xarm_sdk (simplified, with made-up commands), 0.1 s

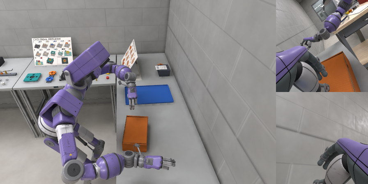R 652 -308 174, 85 17 -49, 52 -40 76, 33, tips 15 23 124, 24 71 125, 6 71 125, -10 40 66. L 391 104 172, 9 -33 -94, -25 91 -34, 15, tips 15 -32 124, 23 -62 125, 6 -62 126, -10 -40 66. Base. Camera 535 -869 1093, -8 78 -62, 99 10 0
right.set_servo_cartesian([651.6, -308.5, 174.4, 123.2, -25.6, 85.8])
right.set_gripper_position(288)
right.move_thumb(15.2, 23.1, 124.0)
right.move_index(23.7, 70.6, 125.0)
right.move_middle(6.4, 70.5, 125.0)
right.move_ring(-9.9, 40.1, 66.0)
left.set_servo_cartesian([391.4, 104.1, 172.2, -160.1, -0.2, -164.6])
left.set_gripper_position(135)
left.move_thumb(15.3, -31.8, 124.2)
left.move_index(23.3, -61.7, 125.0)
left.move_middle(6.4, -62.5, 125.6)
left.move_ring(-9.9, -40.3, 65.9)
base.move(0.0, 0.0, 0.0)

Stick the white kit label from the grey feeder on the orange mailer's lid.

right.set_servo_cartesian([651.6, -308.0, 174.3, 123.2, -25.5, 85.9])
right.set_gripper_position(290)
right.move_thumb(15.3, 22.9, 124.0)
right.move_index(23.9, 70.0, 125.1)
right.move_middle(6.3, 70.7, 124.8)
right.move_ring(-10.7, 40.1, 66.2)
left.set_servo_cartesian([391.5, 104.2, 172.2, -160.1, -0.2, -164.6])
left.set_gripper_position(134)
left.move_thumb(15.5, -31.6, 124.3)
left.move_index(23.4, -61.8, 125.0)
left.move_middle(6.3, -61.9, 125.9)
left.move_ring(-9.9, -40.3, 66.0)
base.move(0.0, 0.9, 0.1)
